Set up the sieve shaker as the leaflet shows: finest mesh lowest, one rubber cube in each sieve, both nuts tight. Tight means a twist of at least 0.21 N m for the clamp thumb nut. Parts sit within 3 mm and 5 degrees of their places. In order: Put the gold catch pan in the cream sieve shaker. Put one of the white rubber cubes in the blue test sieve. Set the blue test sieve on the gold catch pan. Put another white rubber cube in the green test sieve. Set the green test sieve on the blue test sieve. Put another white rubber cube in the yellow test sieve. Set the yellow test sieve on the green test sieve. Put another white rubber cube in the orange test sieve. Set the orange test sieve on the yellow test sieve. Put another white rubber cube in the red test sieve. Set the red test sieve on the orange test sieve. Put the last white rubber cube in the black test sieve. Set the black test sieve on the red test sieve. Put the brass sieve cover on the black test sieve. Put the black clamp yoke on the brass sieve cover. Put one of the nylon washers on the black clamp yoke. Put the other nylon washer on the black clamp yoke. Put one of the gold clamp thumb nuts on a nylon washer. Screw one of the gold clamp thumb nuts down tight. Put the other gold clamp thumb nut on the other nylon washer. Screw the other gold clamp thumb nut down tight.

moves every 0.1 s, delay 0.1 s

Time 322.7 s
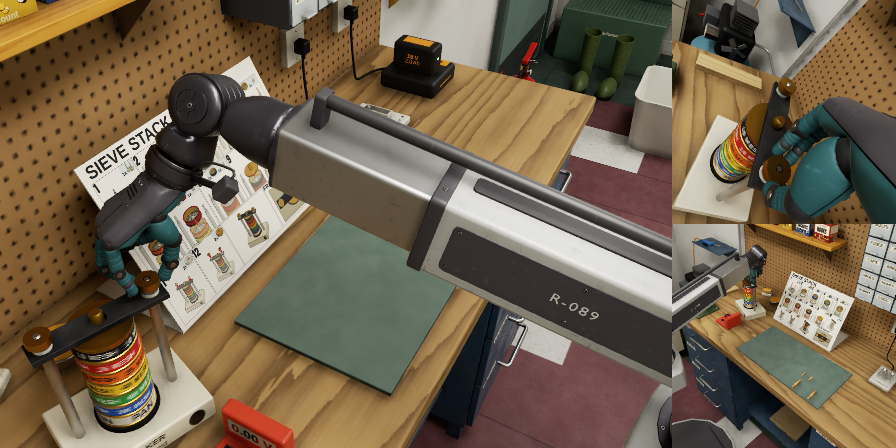C540 R444640391501600500406501466025t514526622i523567623m506565623r491531575l482531567e489595395

R500500501501554501500t502508497i500497499m500495498r500499496
R500500501501554500500t502509497m500494498r500499496l501500496
R500499501501555500500t502510497i499496499m500493497r500499496l501499496
R499499501501555500500t502511497r500499496
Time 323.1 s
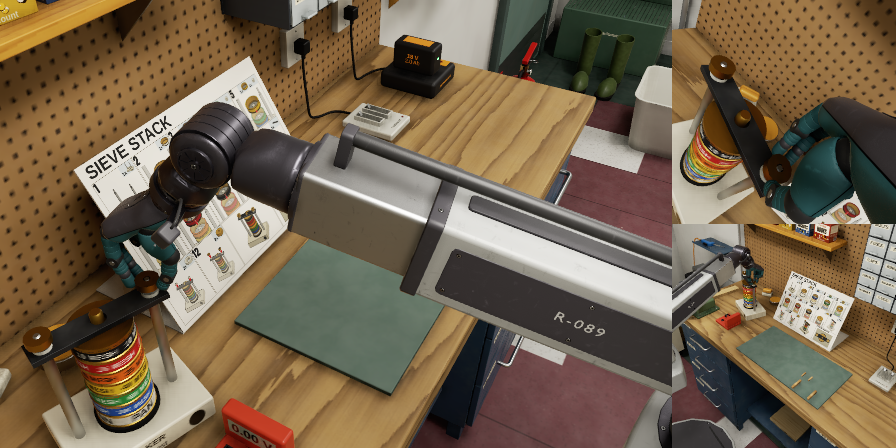C540 R444640391501600498414502551024t514527621i523567622m507565623r491529571l484531561e493595373

R499499501502554500500r500499496l500500497
R499499501502554500500m499493498r500499496
R499499501501555500500r500500496l500501498
R499499502501555499500
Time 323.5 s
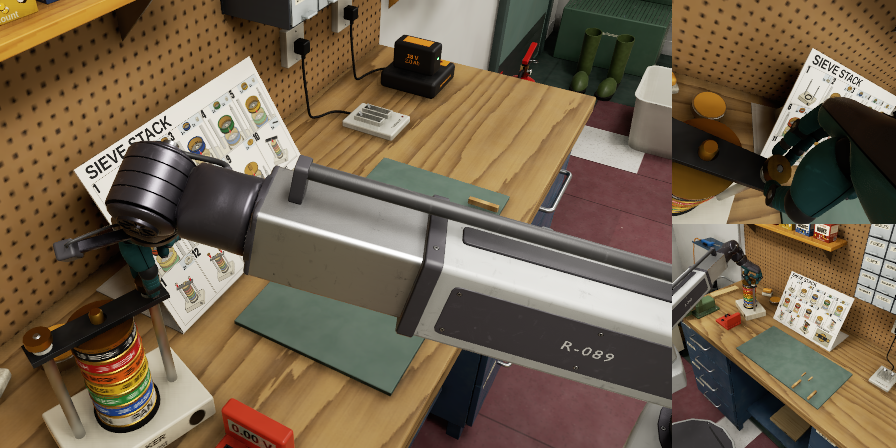C540 R444640391499600499474501597024t514527621i523566622m506565623r492528567l483531558e479595361

R499499502501554499500t503511497r500500497
R500499502501554499500
R500499502501542499500t502506499i500498500m500497499r500500499
Rt499500500i500501500m500501500r500500501
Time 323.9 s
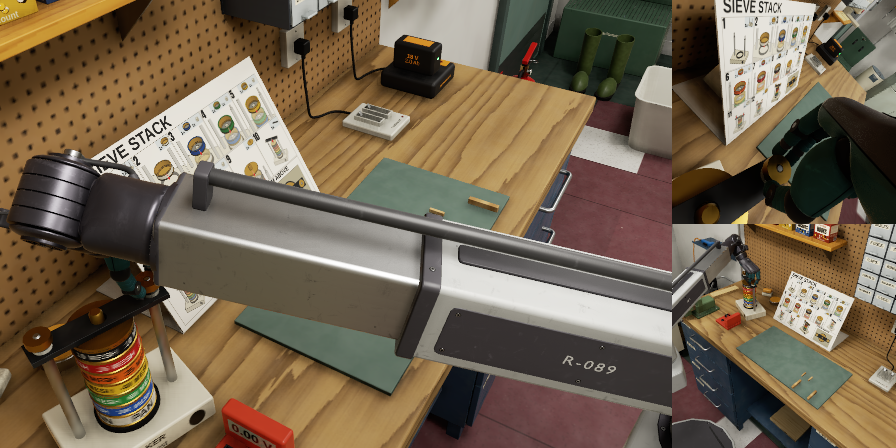C540 R444640391499600500539501592024t515527622i523566622m506565623r492528565l483531557e464595360

R499499502500502499500
R500499502499495499500t500499500i500501500m500501500
R500500501499481500500i500501500
R500500501499460500500t501499500i500502500m500501500
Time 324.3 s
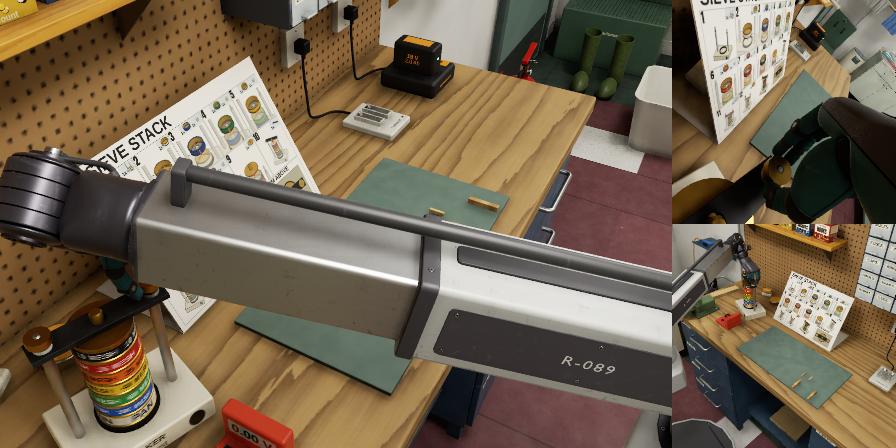C540 R444640391500600499542501591027t513525622i523567622m506567623r492528567l483531557e459595360

R500500501500445500500i500501500
R500499501500439501500i500499500m500501500
R500500501499438501500
R501500501499437501500i501500500m500503500r500500503l500499504
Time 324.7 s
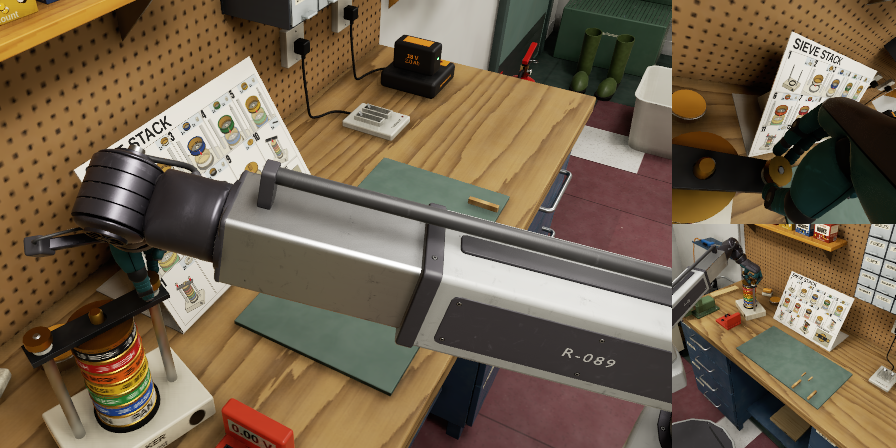C540 R444640391502600499456502590029t514524622i523567622m506568623r492528567l483531557e482595363

R501500501499437502500i500502500l499500506
R501499501499439502500r500500503
R500499501499439502500t501500500i500502500r500501503
R500499501498438502500r500501503l500500505
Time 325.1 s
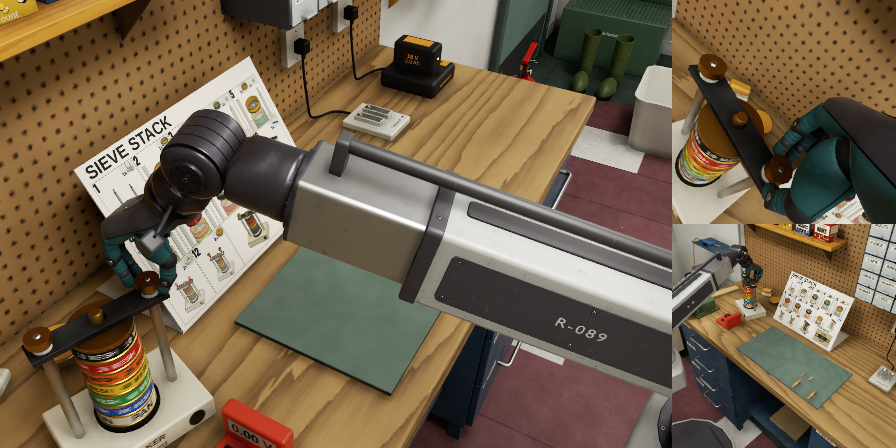C540 R444640390502600500402502521031t514524622i523569622m506570623r492529571l482531562e493595379

R500499502498438502500i501501500r500501503l500500506
R500499502498437501500r500501503
R500499502498452501500t500504500i500499500m501496500r499502505l500502505
Rt500505500i500498500m501495500
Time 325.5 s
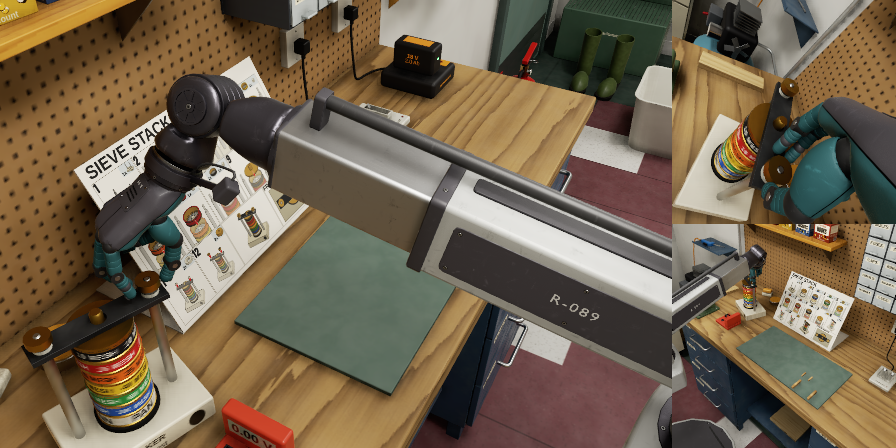C540 R444640390500600501415501447031t515524622i524570623m506570623r492530575l482531568e489595394

R501500501499498500500t499500500m500495500
R501500501499505500500t500499500i500498501
R500500501499519500500i500498501m500499500
R500501501500540499500i500496500
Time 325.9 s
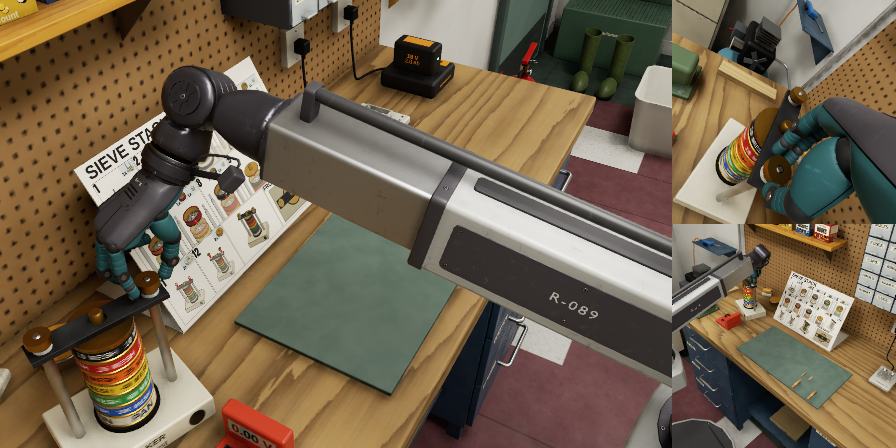C540 R444640391500600499414500450028t515524622i524568623m506566623r491531578l482533570e488595397

R500500501500555499500t501505499i500498499m500497499r500500499
R500499501501561500500t501510498i499497499m500494498r500499496l501499498
R500499502501562500500t501514496i499496498m499492497l502499496
R500499501502562500500i499495499r500499496
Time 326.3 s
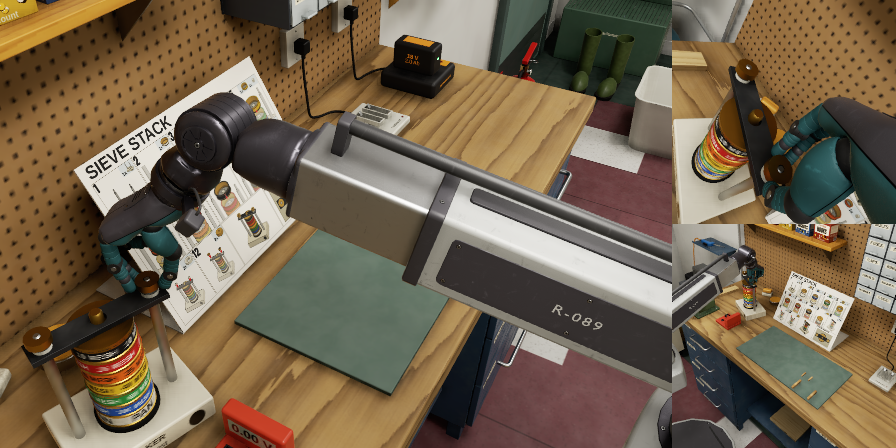C540 R444641391501600498405502530024t514527622i523566623m507566623r491531576l482532568e494595378

R500499501502562500500m499492497r500499496l502500496
R500499502502562500500r500499496l501499496
R500499502502563500500t502511497i499494499r500499496l501499496
R500498502502563500500r500499496l501499496
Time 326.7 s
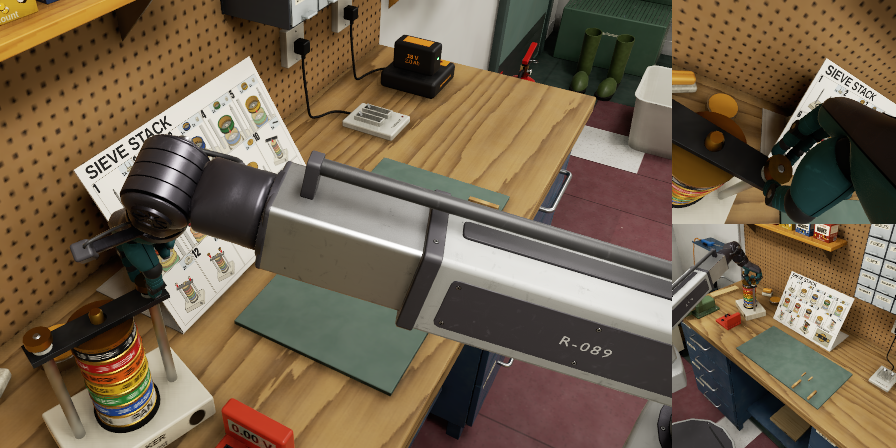C540 R444641391500600498464502593024t515527622i523566623m506566623r491530572l483531563e482595362

R500499502501562499500r500499496l501500496
R500499502501562498500r500499496
R500498502501548498500t501506499i500498500m500496499r500500499l500500499
Rt500501500i500501500m500501500r500501502l500500502
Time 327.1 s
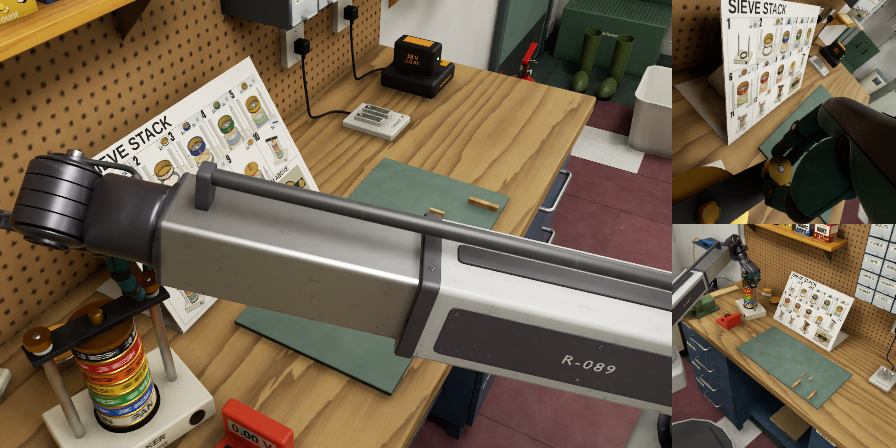C540 R444641391499600499538501593024t515527622i523565623m506565623r491529569l484531559e464595360

R501499501500503499500t500499500
R501499501500495499500i500501500m500501500
R500499501500481500500t500499500i500501500m500501500l500500501
R499500501499460500500i500502500
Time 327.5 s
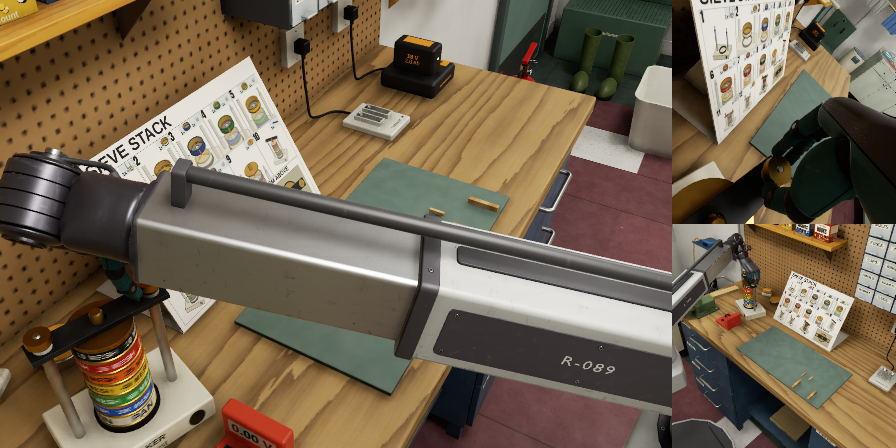C540 R444640391500600500542500591027t514525622i523567623m506567623r492530571l483530561e459595360

R500500501499444500500t500498500i500503500m500503500
R501500501500438501500
R501500500500437501500t500500499r500500501l500500501
R500500501499438501500t500501500i500501500m500502500r500500503l500500503
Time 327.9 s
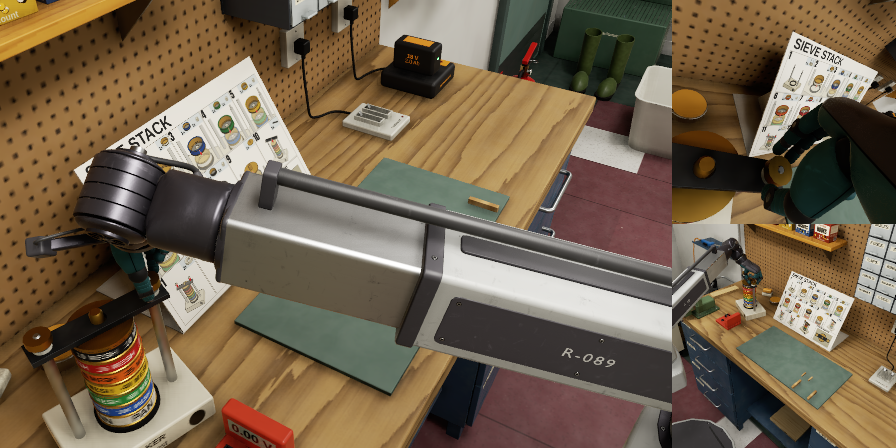C540 R444641391502600499455501589032t514523622i523569623m506570623r492530571l483530561e483595363

R500499501499438502500i500501500r500501503l500501506
R500499501499438502500r500501503
R501499501499438502500i500501500r500501503l499501505
R500499502498438501500r500501503l499501504
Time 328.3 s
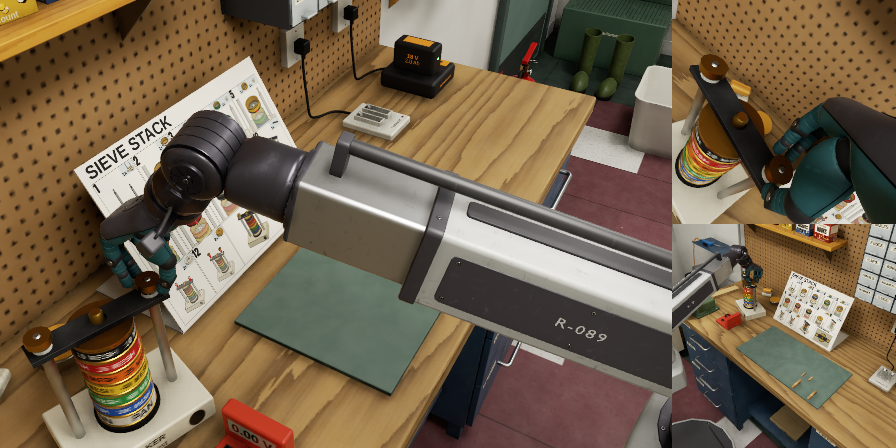C540 R444640390502600501405502532032t514524622i523570623m506571623r492531575l483531566e493595374

R501499502498438501500
R500499502498438501500t501500500l500501502
R500499502498452501500t501504500i500497500m501495500l500501502
Rt500506500i500495500m501494500
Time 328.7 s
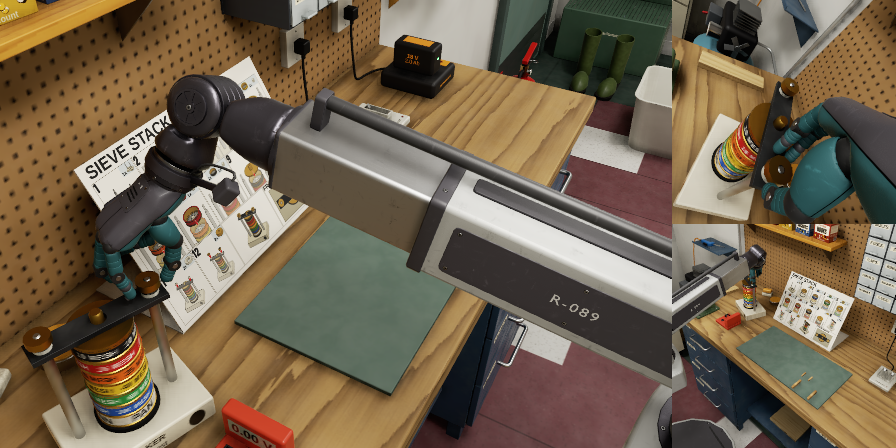C540 R444640390500600501418501443031t515524622i523570623m506570623r492532578l482532570e486595398

R501500501498496500500t500501500
Rt500502499i501500500m500498499
Rt501507498i500499500m499497499r500499498l501500499
Rt501512497i499497499m499495498r500499496l501499496
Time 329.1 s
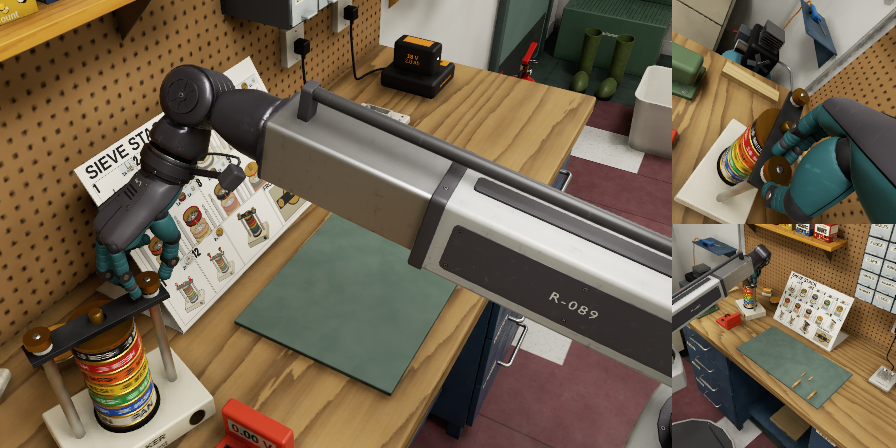C540 R444640390500600500420500440026t515526622i524567623m506566623r492532578l482532570e485595399

R500500501t501514496i499495499m500494498l502499496
Rr500499496l502499496
R499500501500504500500m500493497r500499496l502500496
R499500501500522500500i500496499r500499496l501499496
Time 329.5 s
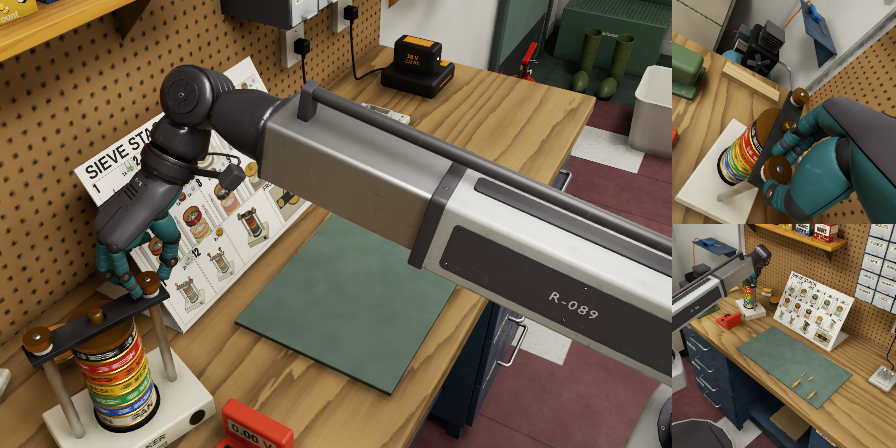C540 R444640391500600499420500440024t515527622i523566623m507566623r492530574l483531566e485595399

R499500501501542500500r500499496l501499496
R500500501501552500500m500494498r500499496l500499496
R499499501501554501500
R499499502501554501500r500499496l500500498
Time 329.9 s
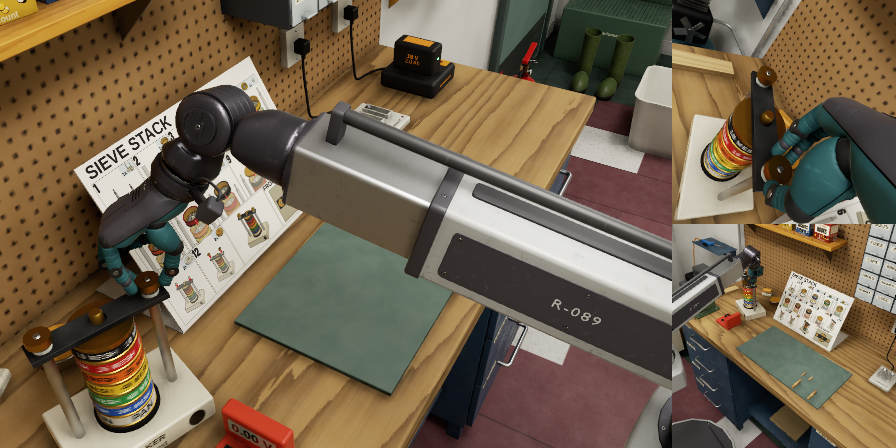C540 R444640391501600499400501504024t514527622i524565622m507566623r492529569l483530560e494596384

R499499502501555501500r500499496l500501498
R499500502501554500500
R499500502501554500500t503513497m499493498r500500496l500501498
R499499502501555500500
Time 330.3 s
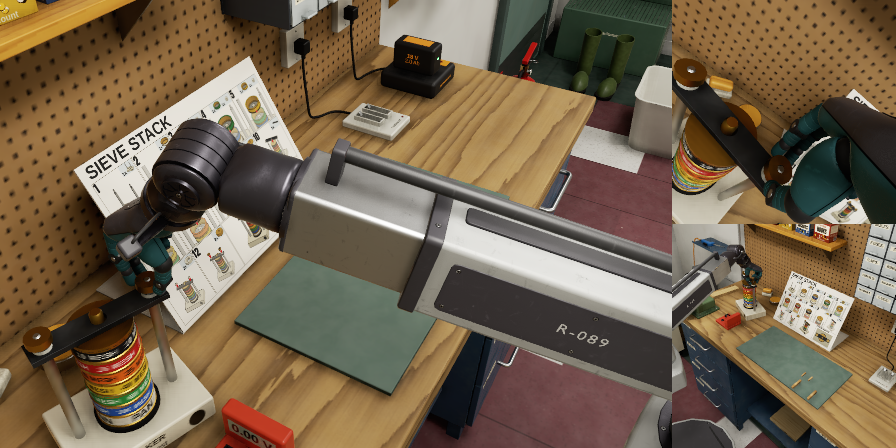C540 R444640391500600499432501573024t514527622i524565622m507566623r492528566l483531557e489596367

R500499502501555500500
R500499502501555499500
R500500502501555499500
R500500503501555499500
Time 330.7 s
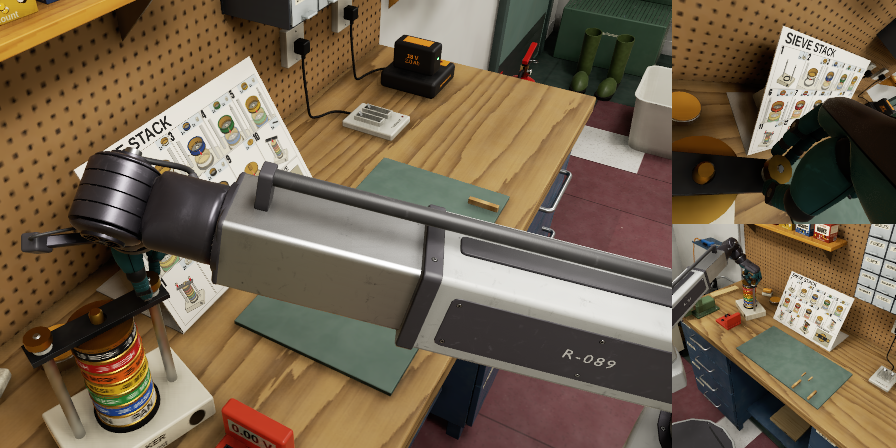C540 R444640391499600499494501600024t515528622i524566622m506566623r492528565l483531556e477595360

R500499502501550499500t501510497m500495498
R500499502501531498500t500503499i500499500m500498499
R500499502500509499500t500499500i500501500m500501500r500500501
R500499502500497499500r500500501
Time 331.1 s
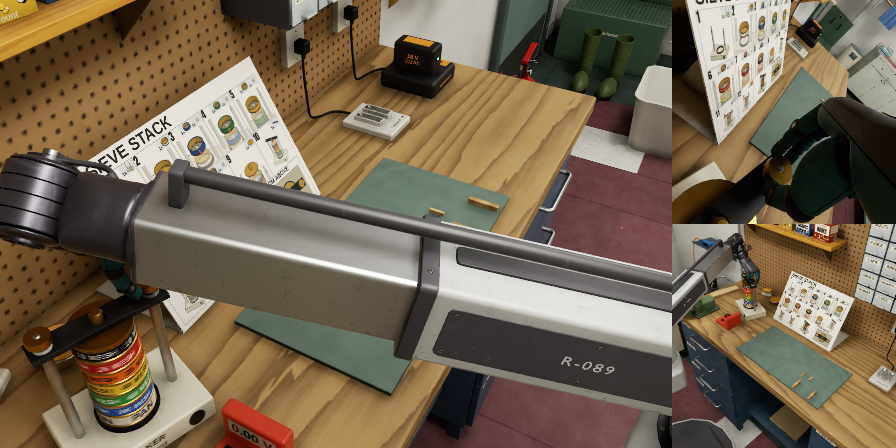C540 R444640391500600500547500588025t514526622i524566623m506567623r492528565l483531556e459595360

R500500502500490500500t501499500i500501500m500501500r500500499
R500500501499474500500i500502500m500501500r500500499
R500500501499456500500t500498500i500503500m500503500
R501500501500446500500t500498500i500502500
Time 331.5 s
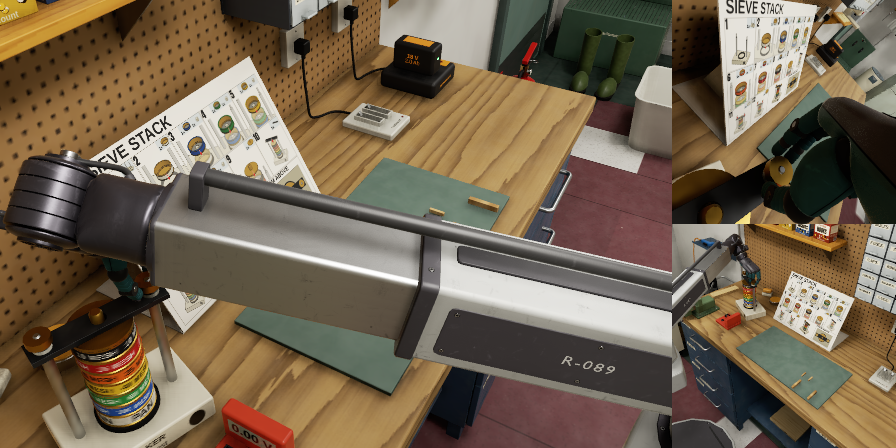C540 R444640391500600499513501599029t515525622i524568622m506569623r492528565l483531556e468595359

R501500501500444501500i500501500r500500501l500500502
R500500500500445501500m500502500r500500503l500500506
R500500501500445501500m500501500r500500505l500500505
R500499501499444501500t500501500i500501501r499502508l500500508
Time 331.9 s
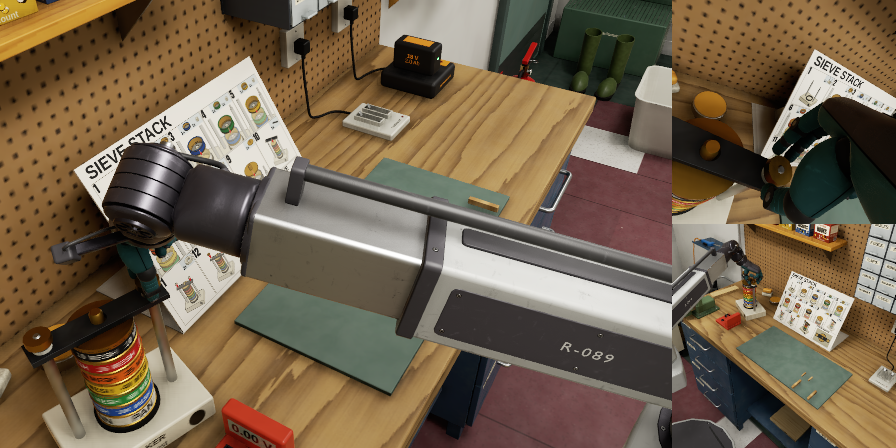C540 R444641391501600500438501578032t515523622i524569622m506571623r492528568l483531560e487596366

R501499501499444501500l500500504
R501499502499445502500r499501504l500500506
R500500502499445502500i500501500r500501503l500500504
R500500502498445501500r500501503l500500504
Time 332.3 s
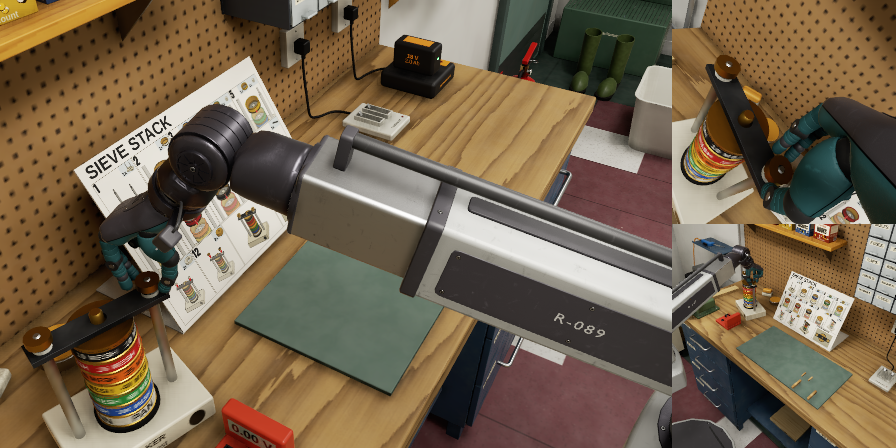C540 R444640390501600501402501520032t515524622i524570623m506571623r491530575l482531566e494596377

R500499502498448501500t500503500i500495500m500497500r500501503l500502504
R500499502498468501500t500506500i500494500m500494500
R500499502499491501500l500501502
R501500501499504500500t500504498i499497499m500499499r500500499
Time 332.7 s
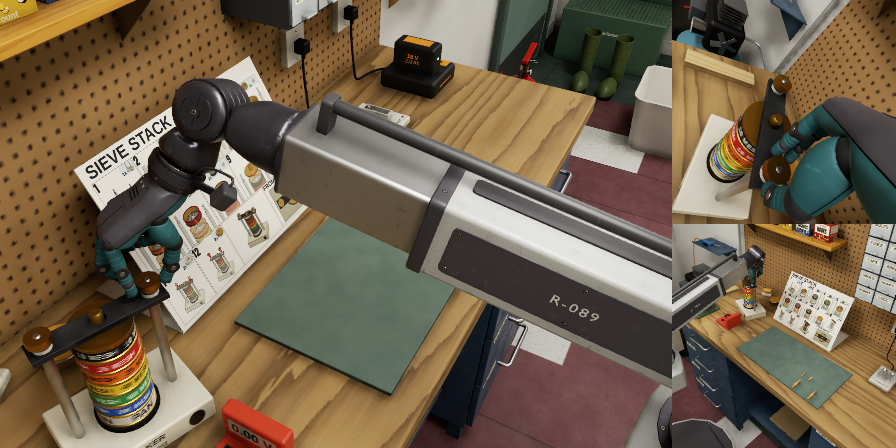C540 R444640391500600500407500463026t515526623i524566623m506567623r491531579l482532570e490595393

R500500501499510500500t500508497i499495499m500499498r500499496l500499498
R499500501500526499500t501512496i499493499m500496498l501499496
R499500501500544499500r500499496l502499496
R500500501500553500500t502513496i499493498r500499496l502500496
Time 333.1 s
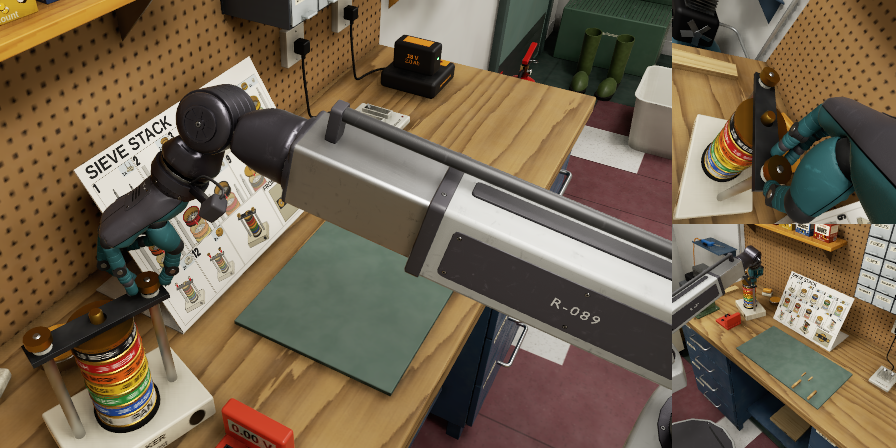C540 R444640391501600499400501499023t514527622i524565623m506566622r491530575l483531566e493596385

R500500502501556501500m500496499r500499496l502500496
R499500502501556500500t503512497r500499496l501499496
R499499502501556500500r500499496l501499496
R499499502501556500500t504512497r500499496l500499496
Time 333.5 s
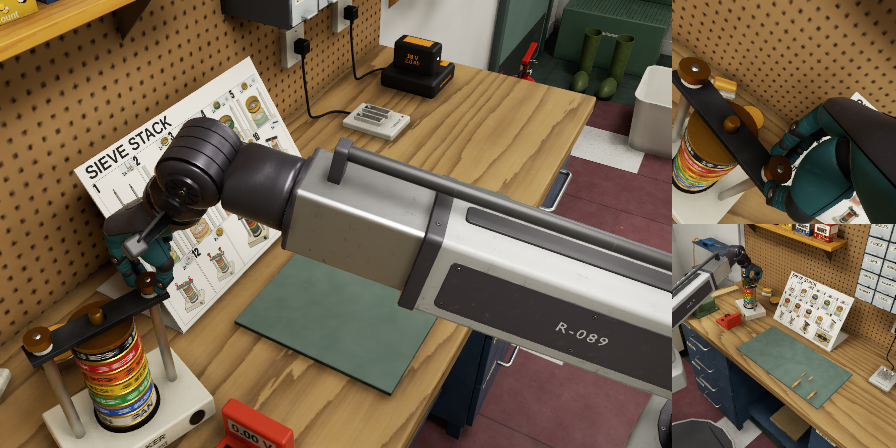C540 R444641391500600498429501571023t514527622i524564623m507566622r492529571l484530561e490596368

R500499502502557499500
R500499502501556499500r500499496l500500498
R500499502501556499500
R500500502501556499500r500500496l500501499
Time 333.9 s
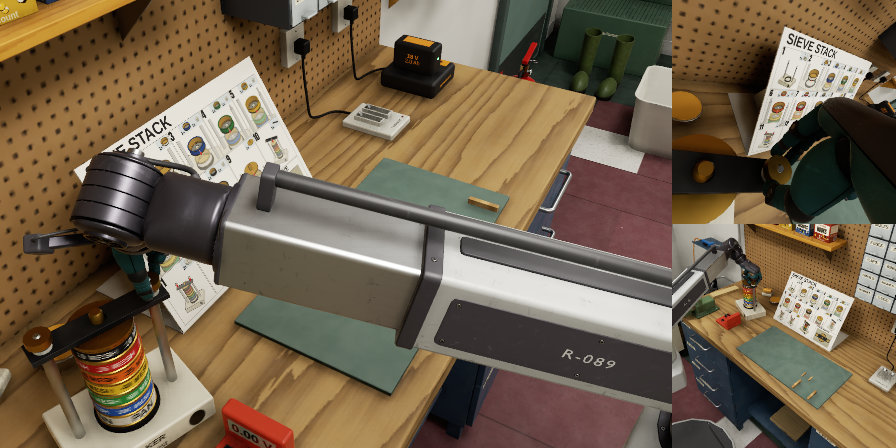C540 R444641391499600499492501600023t515527622i524565623m507566622r492528568l484530558e477595360

R500500502501552499500t502510497i499495499r500500498
R500499502500532499500t501503500i500498500m500499500r500501500
R500499502500509499500t500499500i500501500m500501500r500500502l500499501
R500499502500497499500
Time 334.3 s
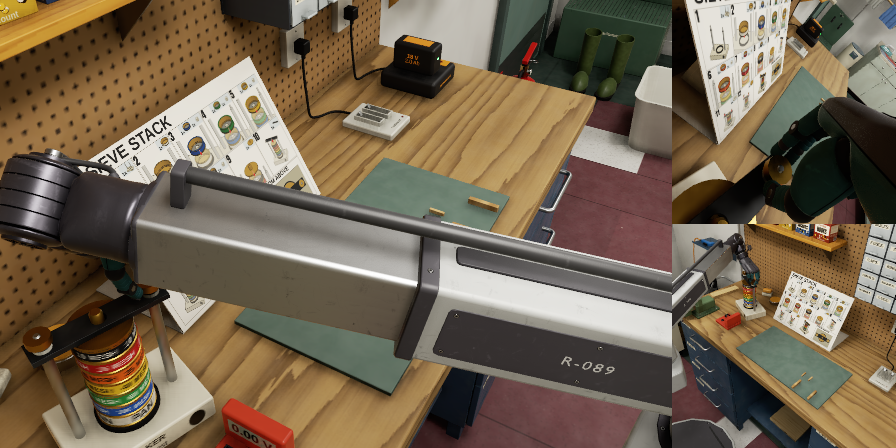C540 R444641391499600500548501588024t514527622i524565623m507566622r492528567l483531557e459595360

R500500502500490499500t501500500i500501500m500501500
R499500502499473499500t501500500i500501500m500502500
R500500501499455500500t501498500i500503500m500503500
R500500501500446500500t500498499
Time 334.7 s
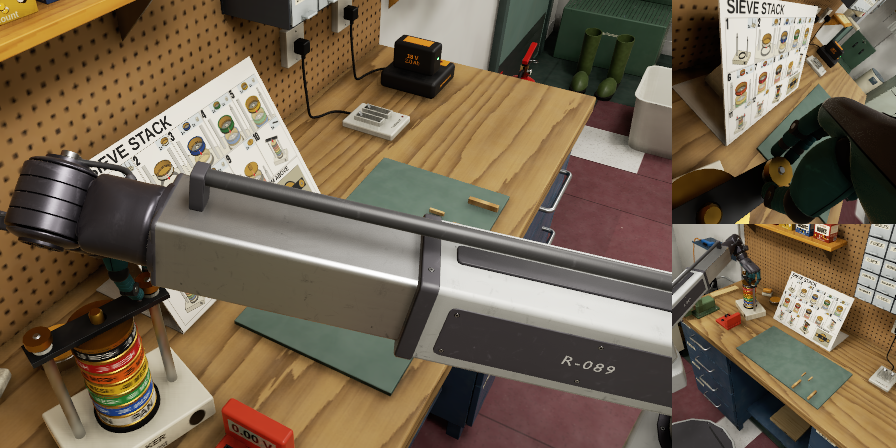C540 R444641391500600499522501598027t515525622i524566623m507568622r492528568l483530558e463595360

R501500501500443501500
R500500500500443501500i500501500l500500501
R501500501499443501500i500502500m500501500r500501503l500501505
R500500501499443501500t500501500
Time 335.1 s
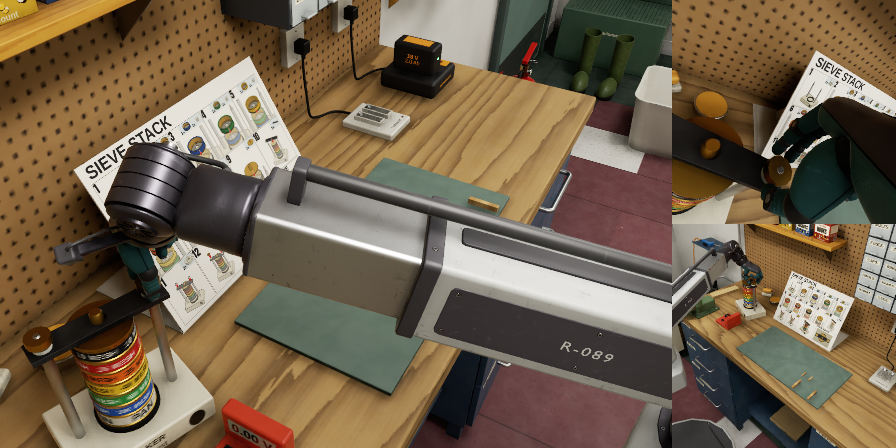C540 R444641391502600500436501577032t515523621i524569623m507570622r492528569l483530559e487596366

R500499501499443502500r500501503l499502509
R501499501499443502500r500501503l499501506
R501499502499444501500r500501503l500501504
R500500502499443501500r499501503l500501502
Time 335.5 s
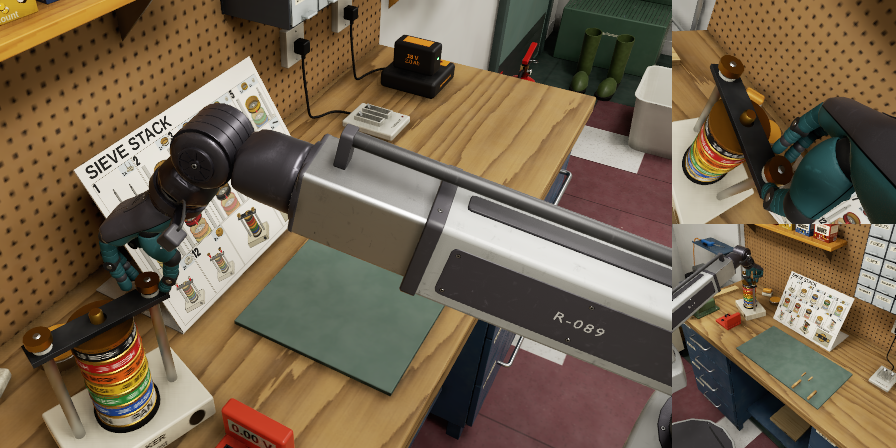C540 R444641390501600501400501506032t515524621i524570623m507570622r492530574l482531567e494596383

R500499501498446501500t500501500i499499500m500499500r499501504l500501504
R500499502498465501500t500504500i499496500m500496500
Rt500508500i500493500m500492500r500501502
Rt500499500i500496500m500496500
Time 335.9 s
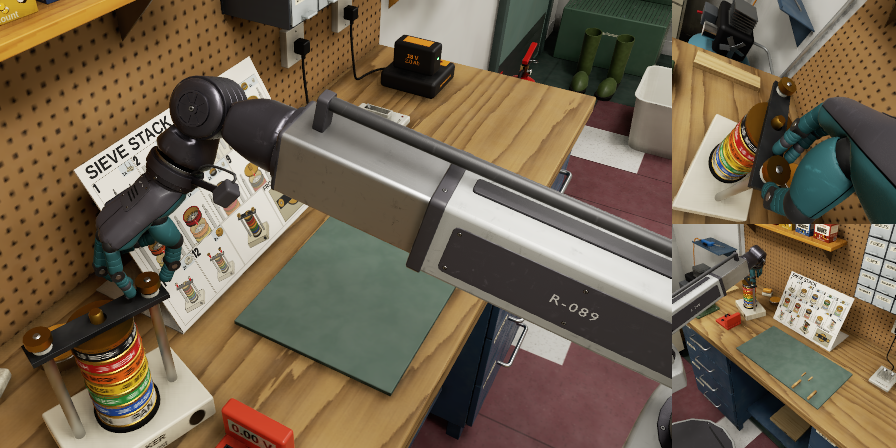C540 R444640391500600501410500456026t515526622i524567623m507567622r491531578l482532570e489595395

R500500501499500500500t500498500i500496500m500496500
Rt500504499i499499500m500499500r500500499
Rt501510498i499497499m500497499r500499496l501500498
R501500501t501514497i499495499m499495498l502499496
Rr500499496
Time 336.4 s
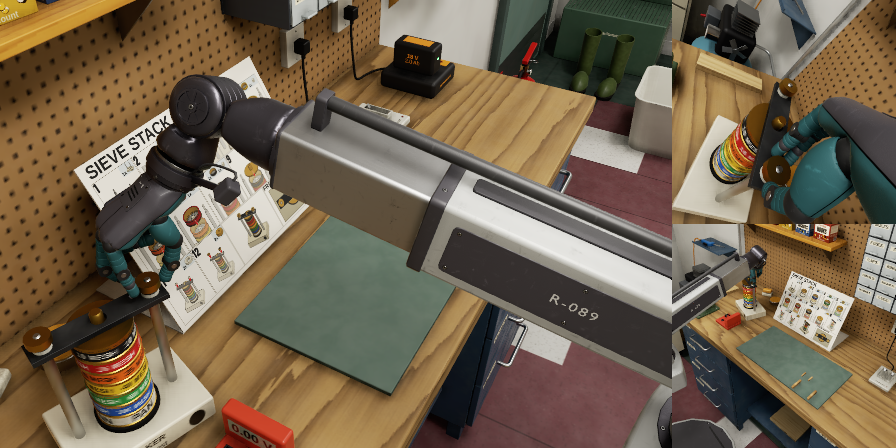C540 R444640391500600500410500456025t515526622i523566623m507565623r491531577l482532569e489596395

Ri499493499m499494498r500499496l502499496
Rt502512497r500499496l501499496
Rr500499496l501499496
Rr500499496l501499496
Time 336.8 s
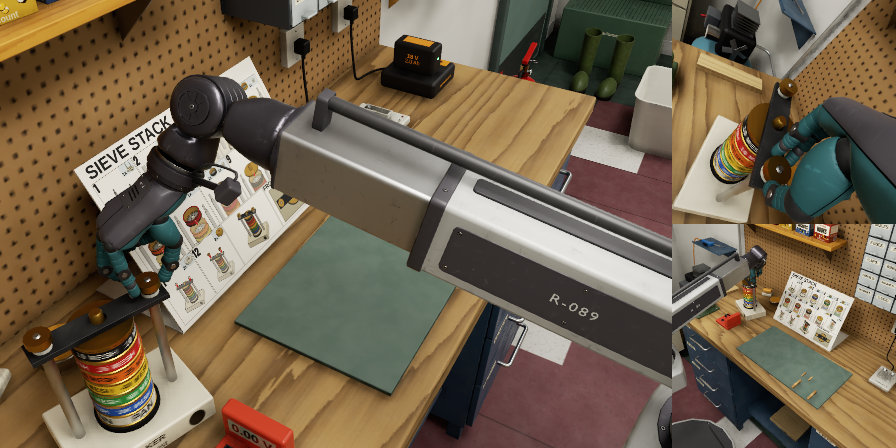C540 R444640391500600500410500456023t514527622i523565623m506565623r492530573l483530563e489596395

R500500501500501500500t502516495i499492498m500493497r500499496l501500497
R500500501500509499500t503525491i499487496m500488495r500499496
R500500501500518499500t504530488i498484495m500486494r500499496l500501499
R501500501500522500500m500485494r500499496l500501499
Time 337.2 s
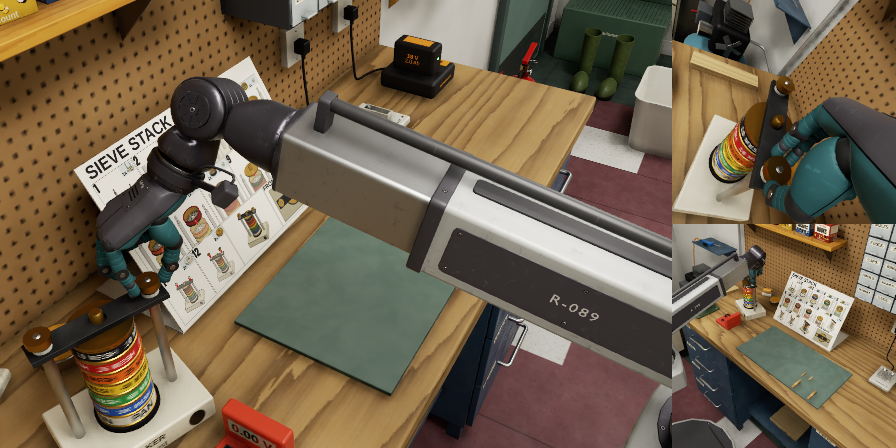C540 R444640391501600500407500464022t514527622i524564623m506564622r492529569l484530560e490595394

R501500501500523500500r500500496l500501499
R500500501500523500500l500501498
R500500501500523500500t506530488r500500497
R500500501501523500500
